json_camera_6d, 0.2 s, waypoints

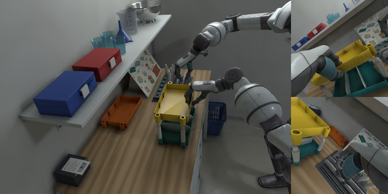R 253 -127 1456, 11 83 55, -99 11 3, 14, tips 21 41 153, 34 75 154, 9 75 155. L 244 25 1166, -30 73 62, 93 38 0, 0, tips 22 -47 153, 34 -65 155, 10 -67 155. Base. Camera 883, -12 -82 -55
{"right": {"position": [0.253, -0.127, 1.456], "rotation": [0.036, 0.554, -0.832, -0.994, 0.109, 0.030], "gripper": 0.014, "thumb": [0.021, 0.041, 0.153], "index": [0.034, 0.075, 0.154], "middle": [0.009, 0.075, 0.155]}, "left": {"position": [0.244, 0.025, 1.166], "rotation": [0.229, -0.571, 0.788, 0.927, 0.376, 0.003], "gripper": 0.000, "thumb": [0.022, -0.047, 0.153], "index": [0.034, -0.065, 0.155], "middle": [0.010, -0.067, 0.155]}, "base": [0.000, 0.000, 0.000]}

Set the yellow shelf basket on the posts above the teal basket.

{"right": {"position": [0.253, -0.127, 1.456], "rotation": [0.036, 0.554, -0.832, -0.994, 0.109, 0.030], "gripper": 0.013, "thumb": [0.021, 0.041, 0.154], "index": [0.034, 0.075, 0.154], "middle": [0.009, 0.075, 0.155]}, "left": {"position": [0.243, 0.024, 1.165], "rotation": [0.230, -0.571, 0.788, 0.925, 0.381, 0.007], "gripper": 0.000, "thumb": [0.025, -0.065, 0.147], "index": [0.031, -0.057, 0.152], "middle": [0.008, -0.056, 0.149]}, "base": [0.000, 0.000, 0.000]}
